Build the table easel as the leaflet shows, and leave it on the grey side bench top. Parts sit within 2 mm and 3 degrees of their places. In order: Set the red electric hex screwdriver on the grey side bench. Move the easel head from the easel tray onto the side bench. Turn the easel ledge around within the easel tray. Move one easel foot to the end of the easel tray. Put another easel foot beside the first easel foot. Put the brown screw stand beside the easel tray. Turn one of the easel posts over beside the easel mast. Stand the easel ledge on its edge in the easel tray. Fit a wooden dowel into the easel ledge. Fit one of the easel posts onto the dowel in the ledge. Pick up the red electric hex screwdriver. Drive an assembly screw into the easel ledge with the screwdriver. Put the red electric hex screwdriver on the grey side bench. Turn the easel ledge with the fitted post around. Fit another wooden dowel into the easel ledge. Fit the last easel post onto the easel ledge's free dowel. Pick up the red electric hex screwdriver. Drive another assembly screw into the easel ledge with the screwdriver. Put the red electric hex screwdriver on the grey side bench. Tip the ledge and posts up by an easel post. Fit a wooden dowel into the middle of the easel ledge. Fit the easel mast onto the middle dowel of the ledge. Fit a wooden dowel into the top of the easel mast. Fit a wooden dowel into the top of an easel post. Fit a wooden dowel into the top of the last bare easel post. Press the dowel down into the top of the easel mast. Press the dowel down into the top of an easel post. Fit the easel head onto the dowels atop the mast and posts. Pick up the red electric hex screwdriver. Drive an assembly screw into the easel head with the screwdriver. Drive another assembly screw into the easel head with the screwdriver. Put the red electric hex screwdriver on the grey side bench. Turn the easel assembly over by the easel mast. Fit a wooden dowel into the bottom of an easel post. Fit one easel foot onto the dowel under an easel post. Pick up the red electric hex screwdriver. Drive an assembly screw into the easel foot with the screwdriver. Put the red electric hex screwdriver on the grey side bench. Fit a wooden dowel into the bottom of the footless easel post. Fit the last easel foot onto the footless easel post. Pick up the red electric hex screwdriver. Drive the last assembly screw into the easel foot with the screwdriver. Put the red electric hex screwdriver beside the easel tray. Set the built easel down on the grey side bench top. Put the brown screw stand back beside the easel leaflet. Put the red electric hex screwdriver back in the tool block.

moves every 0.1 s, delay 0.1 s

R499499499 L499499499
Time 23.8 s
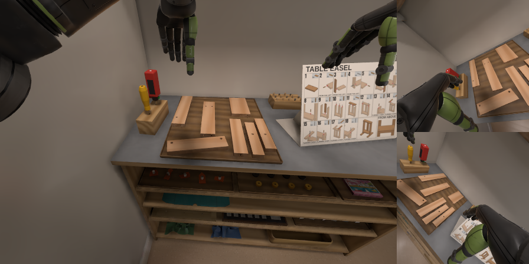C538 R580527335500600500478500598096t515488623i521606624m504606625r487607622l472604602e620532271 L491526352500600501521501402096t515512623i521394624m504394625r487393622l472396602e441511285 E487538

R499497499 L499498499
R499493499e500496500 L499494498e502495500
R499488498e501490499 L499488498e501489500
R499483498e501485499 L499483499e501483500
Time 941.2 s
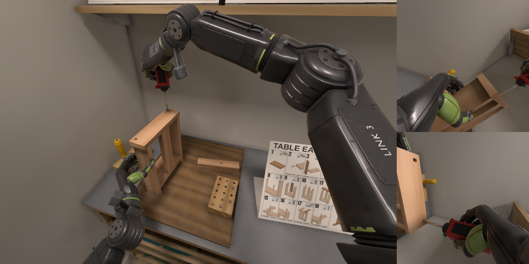C538 R467544387503571571400507498036t516520624i522571625m503572625r486569622l472568609e550525315 L452602343542499591591502458053t515488624i521420625m504419625r487419622l473424609e414629231 E487538

R500492498t501542484l501500500
hold
Rt500541484r501495499l500498500
hold
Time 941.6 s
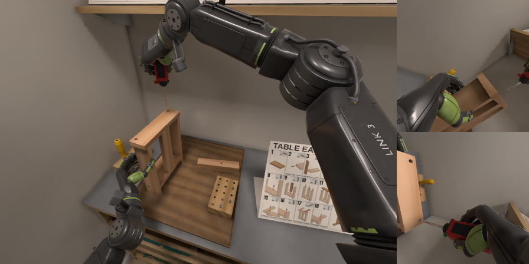C538 R466542387504571571400507498036t516520624i522571625m503572625r486569622l473568609e549524315 L452602343542498591591502458053t515488624i521420625m504419625r487419622l473424609e414629231 E487538

Lr502508499
Rt500541485m500488497r501494498l500501500
hold
hold
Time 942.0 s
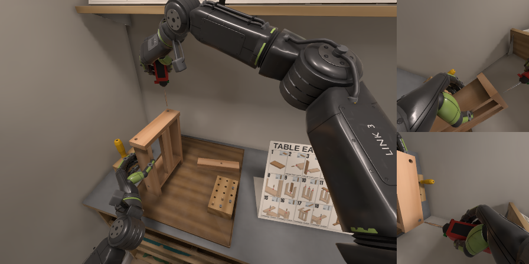C538 R466542387504571571400507498036t514520624i522571625m503572625r486570622l472568609e549524315 L452602343542499591591502458053t515488624i522420625m504419625r488419622l473424609e414629231 E487538

Rt500541485i499478493l500498500
R505496496
R511492491
R520491484500499500500t500541484r501494499l499500500
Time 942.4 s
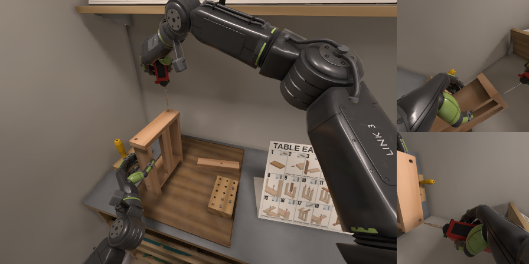C538 R468542386504571571400507498036t514520624i522570625m503572625r486570622l472568610e552523314 L452602343542498591591502458053t515488624i522420625m504419625r489419622l473424609e414629231 E487538

R529497477499496500500e538497496
R536507474499493500500e548503495
R538519473499490500500m500488496e552514495
R538528472498488499500t501541485i499479493e551522494
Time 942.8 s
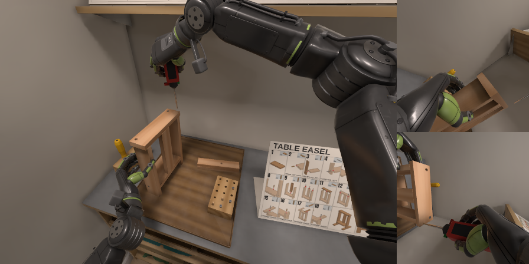C538 R480543377499571571401507490036t512520624i522570625m503572625r485571622l471569610e572525312 L452602343542498591591502458053t515488624i522420625m504419625r489419622l473424609e414629231 E487538

R538530473498488499500e548525492
R537529473498488500500e546525488
R537530472498488500500
R537530472498488499500
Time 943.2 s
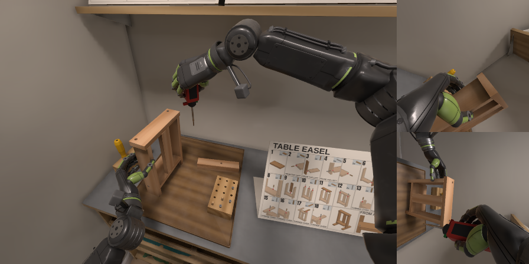C538 R496556365486572568404508472036t512520624i523570625m503572625r485571622l471569610e593536306 L452602343542499591591502458053t515488624i522420625m504419625r489419622l473424609e413629231 E487538

R537529473498487499500
R537530473498487499500
R537530473498488499500
R537530473498488499500
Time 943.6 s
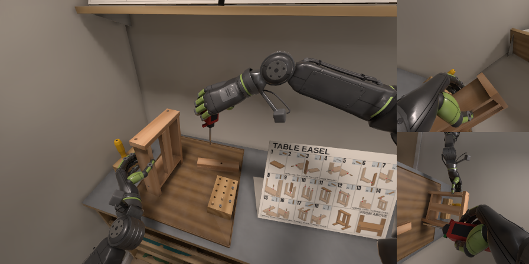C538 R512570354475574563411508455036t512520624i523570625m503572625r485571622l471569610e608547296 L452602343542499591591502458053t515488624i522420625m504419625r489419622l473424609e413629232 E487538

R536530473499488500500
R534533475499488500500
R530537480498489499500
R524540485498491499500
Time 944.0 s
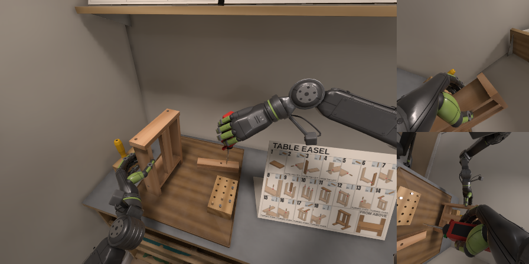C538 R527584343464574556420507440036t512520624i523570625m503572625r485571622l471569610e619555283 L452602343542499591591502458053t515488624i522420625m504419625r489419622l473424609e413629232 E487538

R515538491499494499500e507507489
R507532496499497499500e503504496
R502523499e499503501 L499499499
R501516500500499500500t500541485i498480494e499503502
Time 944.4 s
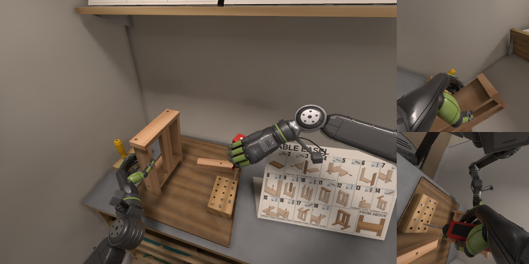C538 R532601340460575552425506434036t512520624i523570625m503572625r485571622l471569610e620558280 L452602344542499591591502458053t515488624i522420625m504419625r489419622l473424609e413629232 E487538

R501509500
R500504499
hold
Lt506447480r499508499
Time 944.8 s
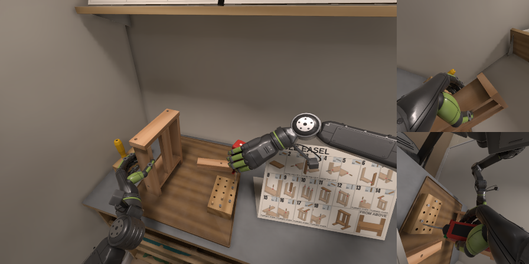C538 R533605341459575552426506433036t511520624i522570625m503572625r485571622l471570610e620558281 L452602343542499591591502458053t515488624i522420625m504419625r489419622l473424609e413629232 E487538

hold
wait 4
R498498499
hold
R498498498
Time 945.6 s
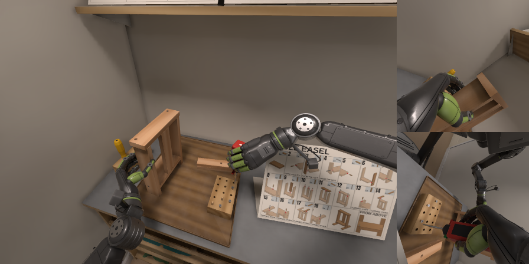C538 R532605341460575552426506433036t511520624i522570625m503572625r485571622l471570610e620558281 L452602343542499591591502458053t515488624i522420625m504419625r487419622l473424609e413629232 E487538

R499498498
hold
hold
R500502498499500501500
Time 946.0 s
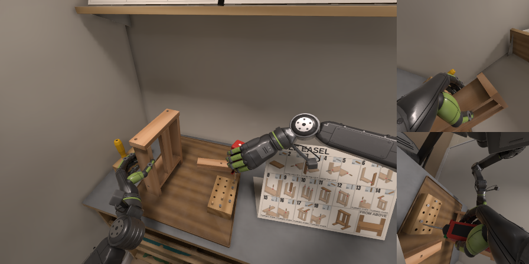C538 R532605341460575552426506433036t511520624i522570625m503572625r485571622l471570610e620558281 L452602343542499591591502458053t515488624i522420625m504419625r487419622l473424609e413629232 E487538

R500506497498500502500t502541485r502492498l499499500
R500506498498500503500
R500503498498500502500
R500500498
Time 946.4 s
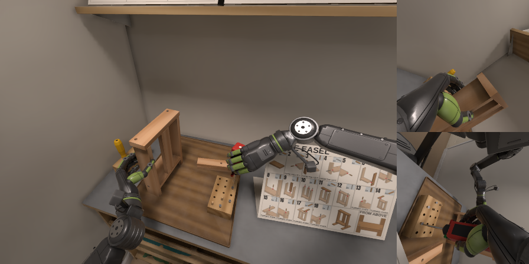C538 R532608340457576549426501433036t511520624i522570625m503572625r486571622l470569610e620559281 L452602343542499591591502458053t515488624i522420625m504419625r487419622l473424609e413629232 E487538

hold
hold
hold
hold
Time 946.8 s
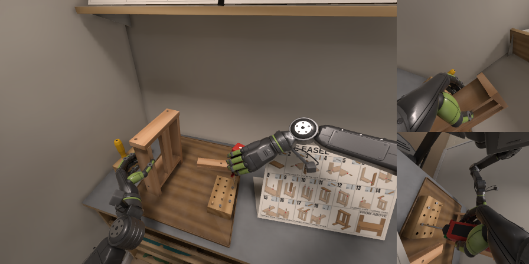C538 R532608340457576549426501433036t511520624i522570625m503572625r486571622l470569610e620559281 L452602343542499591591502458053t515488624i522420625m504419625r487419622l473424609e413629232 E487538

R498498499
R497499500
R497499500
R498499499 Lt504447480i498531491m501517495r501508499
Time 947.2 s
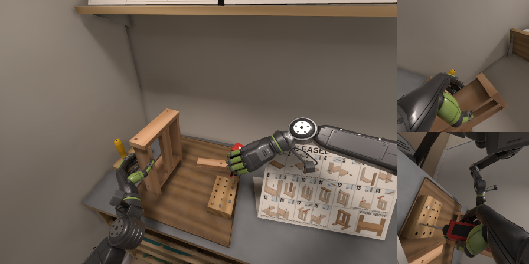C538 R532608341457576549426501433036t511520624i522570625m503572625r486571622l470569610e619560282 L452602343542499591591502458053t515488624i522420625m504419625r487419622l473424609e413629232 E487538

hold
hold
R499498499
hold
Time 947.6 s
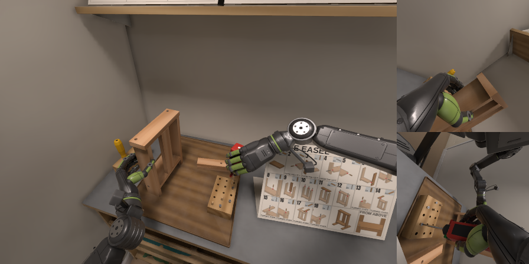C538 R532608341457576549426501433036t511520624i522570625m503572625r486571622l470569610e619560282 L452602344542499591591502458053t515488624i520420625m504419625r488419622l473424609e413629232 E487538

hold
hold
R500498498
R501499498
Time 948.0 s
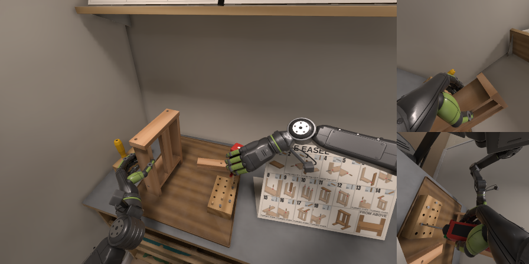C538 R532608341457576549426501433036t511520624i522570625m503572625r486571622l470569610e619560282 L452602344542499591591502458053t515488624i520420625m504419625r488419622l473424609e413629232 E487538

hold
hold
R500500498t503541485r500493498
R499501499
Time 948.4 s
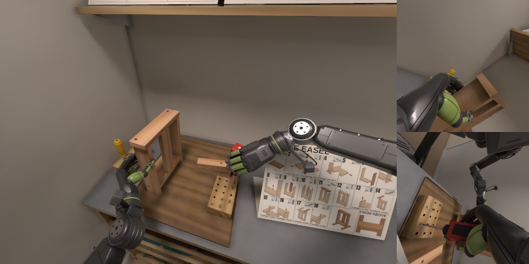C538 R532608341457576549426501433036t511520624i522570625m503572625r485571622l470569610e620560282 L452602344542499591591502458053t515488624i520420625m504419625r488419622l473424609e413629232 E487538

R499502499
R500503499
hold
hold
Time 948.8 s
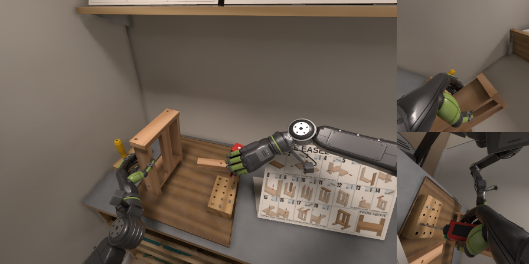C538 R532609341457575550426501433036t510520624i522570625m503572625r485571622l470570610e620560282 L452602344542498591591502458053t515488624i520420625m504419625r488419622l473424609e413629232 E487538

hold
R499502498
hold
hold
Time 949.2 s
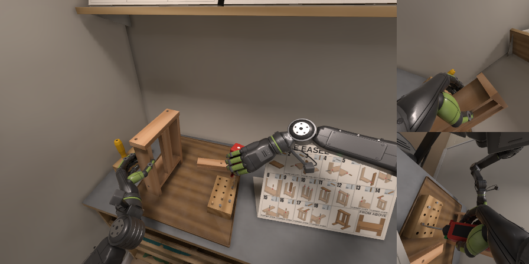C538 R532609341457576550426502433036t509520624i522569625m503572625r484571622l469570610e620560282 L452602344542499591591502458053t515488624i520420625m504419625r488419622l473424609e413629232 E487538

hold
hold
hold
hold
